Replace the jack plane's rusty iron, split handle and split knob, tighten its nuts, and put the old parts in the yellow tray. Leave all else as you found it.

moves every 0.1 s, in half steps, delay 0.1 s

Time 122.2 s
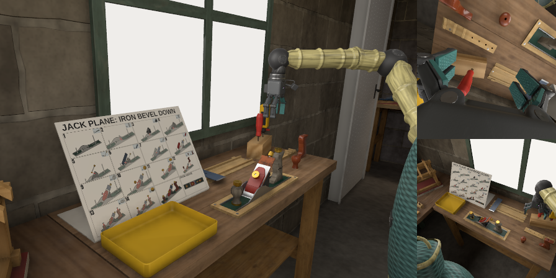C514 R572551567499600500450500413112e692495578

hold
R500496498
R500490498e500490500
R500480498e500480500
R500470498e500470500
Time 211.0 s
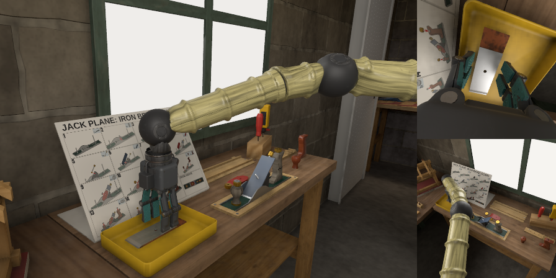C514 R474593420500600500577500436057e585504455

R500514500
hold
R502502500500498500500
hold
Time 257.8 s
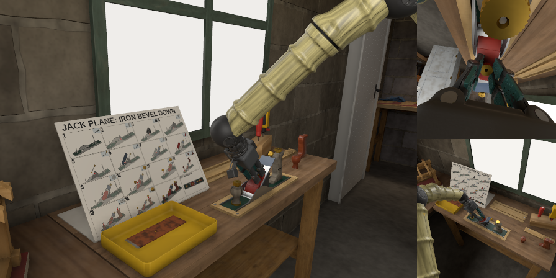C514 R540582477544571555431488571029e597459414

hold
R500500500495490492500
R500500500476462468500
R500500500458434449500
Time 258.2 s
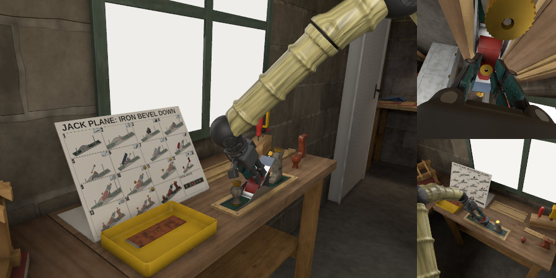C514 R540582477544571555426495567029e596459415

R500500500448422442500e502478576
R500500500449422440500
R500498500449422440500
R500498498449420438500e504490579
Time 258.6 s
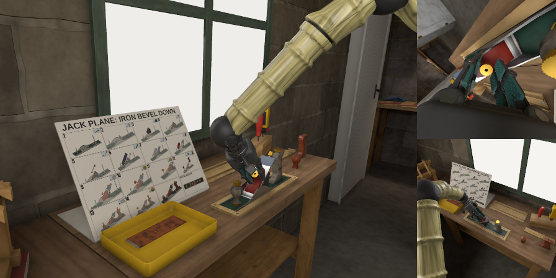C514 R540582477544571555413548509029e596455429

R500498500449420438500
R502500500449422440500
R502502500449422440500
R500500500449422440500e505508571
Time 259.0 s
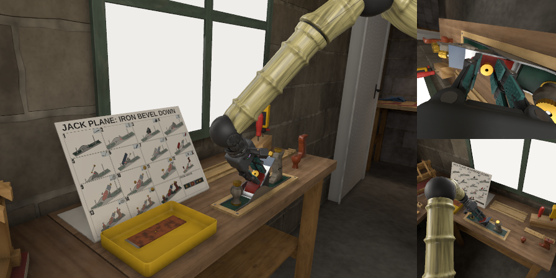C514 R540582477544571555457571444029e597454445

R500500500449422438500
R500500500449420438500
R500502500449420440500e505516561
R500500498449422440500
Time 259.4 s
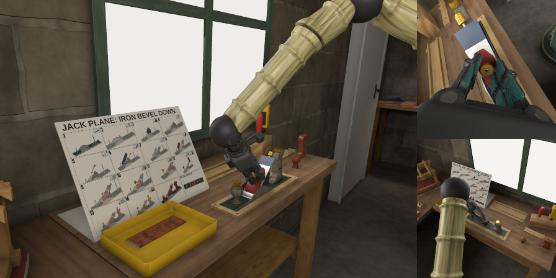C514 R540582477544571555531546416029e598456459

R502500500451424440500
R502500500452424442500e506520549
R500500500452426442500
R500500500450426442500
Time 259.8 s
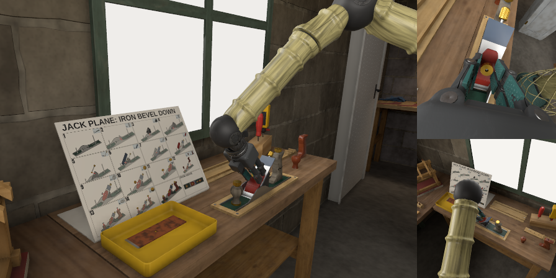C514 R540582477544571555582492444030e599460471

R500498500450424442500
R500500500452424442500e507522541
R502500498452426442500
R502500500450426442500
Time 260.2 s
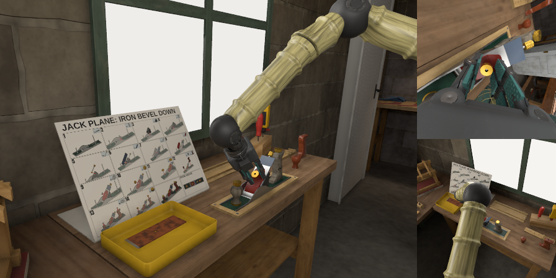C514 R540582477545571555582444506029e600464479

R500500500450424442500
R500500500452424442500e505524533
R500500498452426442500
R500500500452426442482
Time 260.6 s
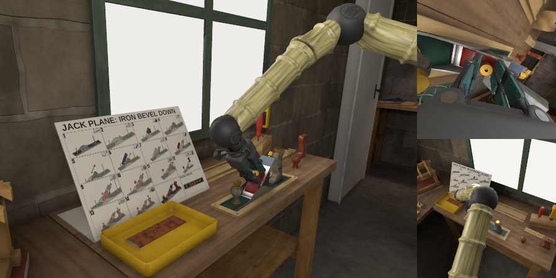C514 R540582477545571555532430564030e601469486

R500500500463444457500
R502500500483476481500
R500498500
hold
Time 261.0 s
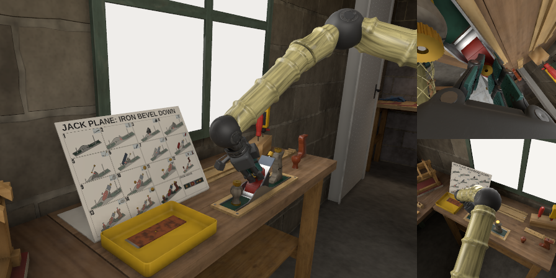C514 R540582477545571555491443581019e602472489

R500498498513520515500e496480476
R500498500533550539490
R500498500546570554500
R500498500550574558500
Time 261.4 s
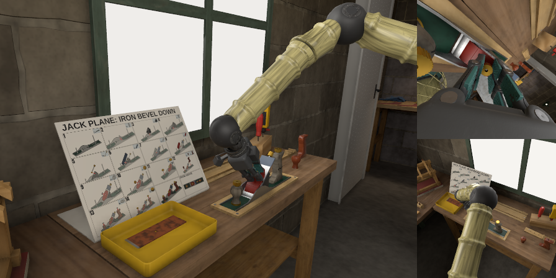C514 R540582477545571554522432570019e601469485

R500498500550574558500
R500500500550574558500
R500500498550576558500
R500500500550576556500e493482459
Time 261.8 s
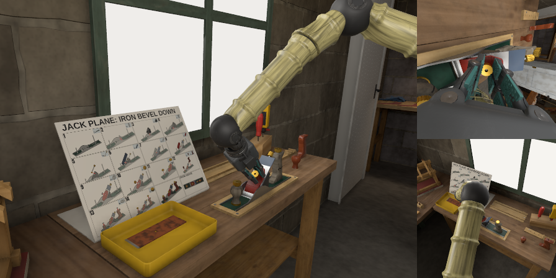C514 R540582477545571554578439515019e600463477

R500500500550576558500
R500500500552576558500
R500500500551578560500e494484449
R500500498551578560500
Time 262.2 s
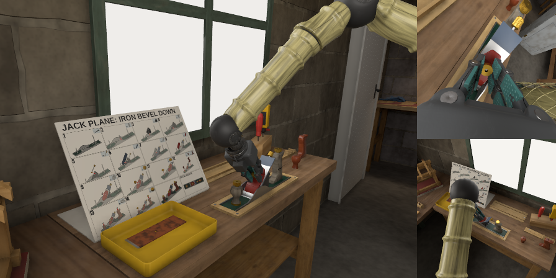C514 R540582477545571554585485450019e599458467

R500500500553578560500
R500500500553580560500e493488439
R500500500553580560500
R500500500552578558500
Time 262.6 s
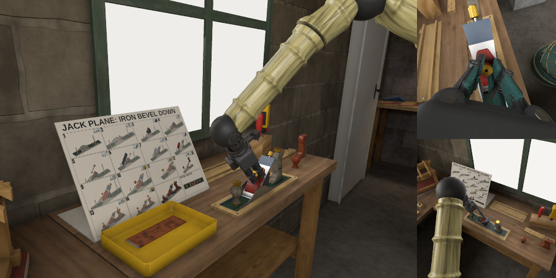C514 R540582477544571554536541416019e598455456

R500500500550576558500e495496437
R500500500546570554500e495500459
R500500500542564547500
R500500500544566550500
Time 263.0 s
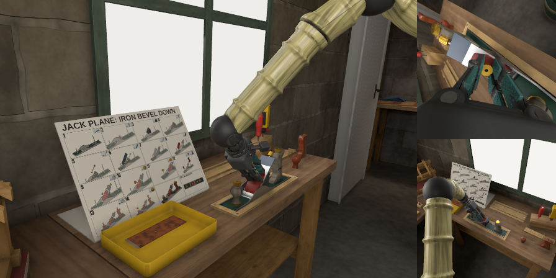C514 R540582477544571554461570440018e597454441

R500500500548574556500e495506435
R500500500552578558500
R500500500552578558500
R500500500552578558500e498518426
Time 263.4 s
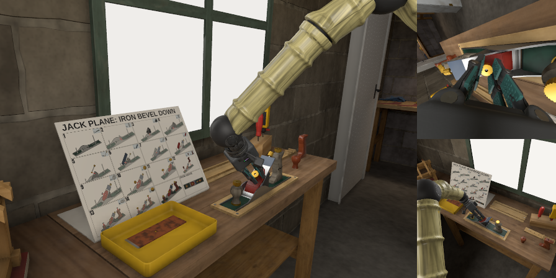C514 R540582477544571554415552501018e596455426

R500500500554580558500
R500500500550576556500e499524436
R500500500546566550500e501514466
R500500500539558543500e499506492
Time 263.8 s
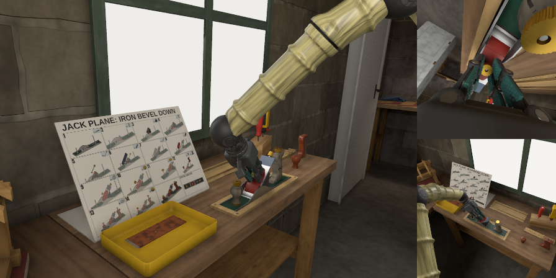C514 R540582477544571554417510555018e596459415

R500498502524536526500
hold
R500498500
R500498500500500500500
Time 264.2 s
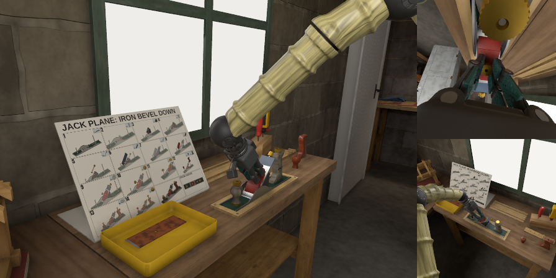C514 R540582477545571555431488572018e596460413

hold
R500498500500500500511
hold
hold
hold
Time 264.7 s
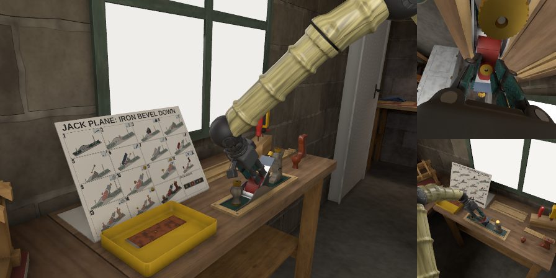C514 R540582477545571555431488572030e596460413

R500500500496494496500
R502502500478466474500e499488534
R502500500460438453500
R500500500450424442500
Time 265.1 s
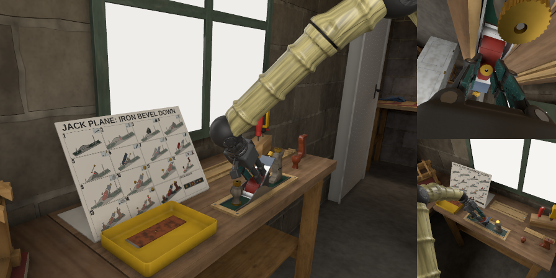C514 R540582477545571555419505559030e596459416

R500500500449420440500e500484578
R500500498449420440500
R500500500449422440500
R500500500449422440500e502496576
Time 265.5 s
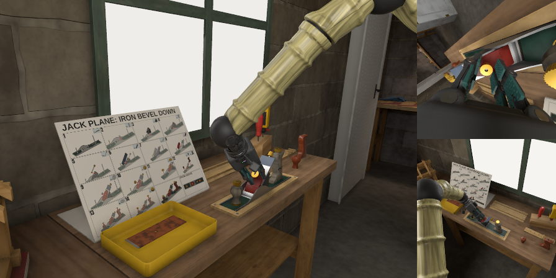C514 R540582477544571555421560486030e597454436

R500500500449420438500
R502500500449420438500
R502500500449422440500e505508571
R500498500449422440500
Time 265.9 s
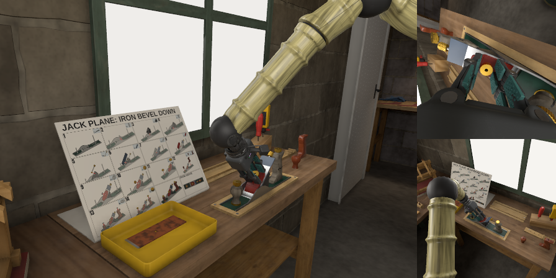C514 R540582477545571555471569434030e597454447

R500500500449422440500
R500502500449420440500e505516563
R500500500451420440500
R502500500451422440500
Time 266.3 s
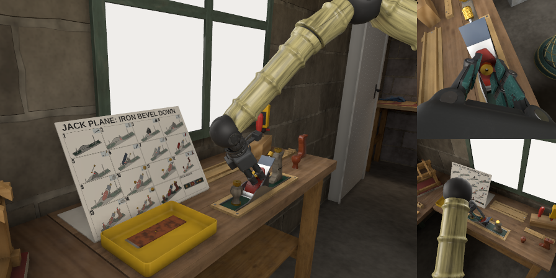C514 R540582477544571555544536418030e598457461

R502500498451424440500e506520553
R500500498452426442500
R500500500452426442500
R500500500450424442500e507522545
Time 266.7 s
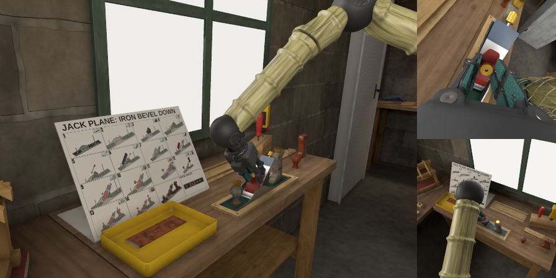C514 R540582477544571555587481454030e599461472

R500500500450424442500
R502500500452426442500
R500500500452426442500e505522535
R500498498452424442500
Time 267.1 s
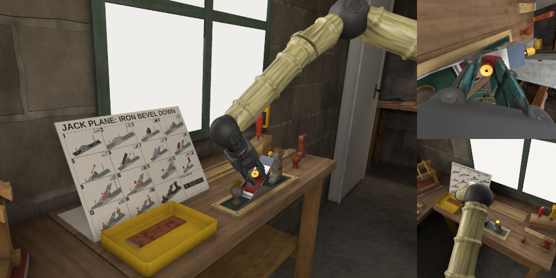C514 R540582477545571555576437519030e601465480

R502500500450424442500
R502500500450426442500e506522529
R500500500452426442500
R500500500462438453482
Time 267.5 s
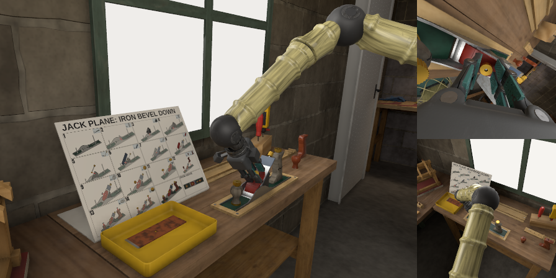C514 R540582477545571555518433572030e602470487

R500500498480468476500
R500500498494492494500
R500498500
R500500500509516511500e496484480
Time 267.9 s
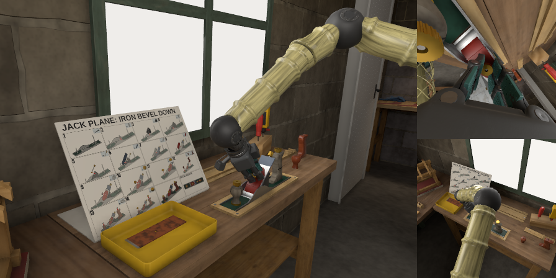C514 R540582477544571555491442581019e602471489

R500500500527544534500
R500500500544566552490
R500500500550576558500
R500500500550576558500
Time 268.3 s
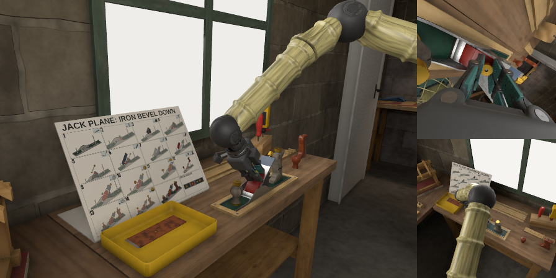C514 R540582477545571554544430556019e601466482

R500500500550576558500
R500500500550576558500
R500500500550576558500e493482459
R500500500550576558500
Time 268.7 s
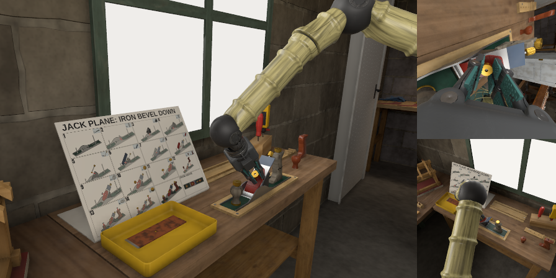C514 R540582477545571554584446502019e600462475

R500500500552576558500
R500500500552578558500e494482449
R500500500551578560500
R500500500551578560500
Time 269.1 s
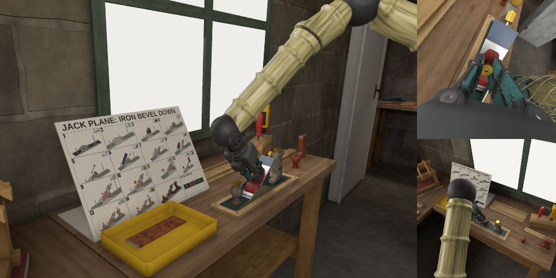C514 R540582477544571554580496440019e599458465

R500500500553580560500e495488441
R500500500553580560500
R500500500551580560500
R500500500552578558500e495496439
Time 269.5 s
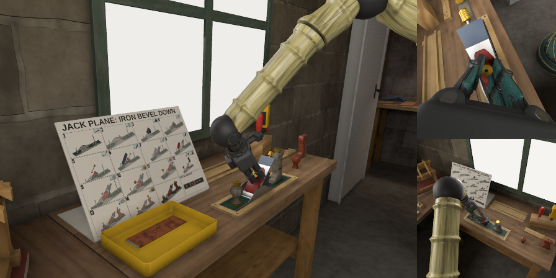C514 R540582477544571554513555417019e597454449

R500500500548572554500e495500456
R500500500542564547500
R500500500542564547500
R500500500548572554500e497506436
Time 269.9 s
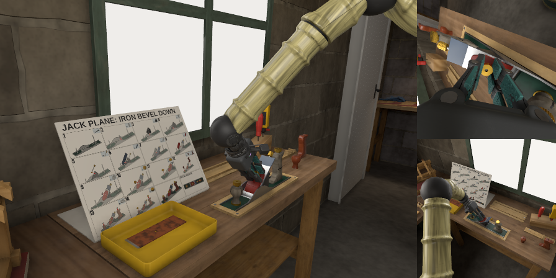C514 R540582477544571554450570449019e597454438

R500500500552578558500
R500500500552578558500
R500500500554578558500
R500500500554580558500e498522428
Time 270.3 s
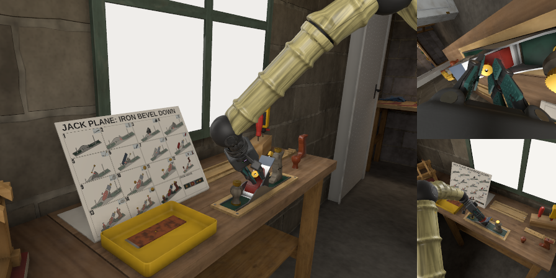C514 R540583477544571554413549506019e597455426

R500500500552576556500
R502500500546568552500e499516456
R502500500541562545500e499506488
R502500500528540530500e500500500
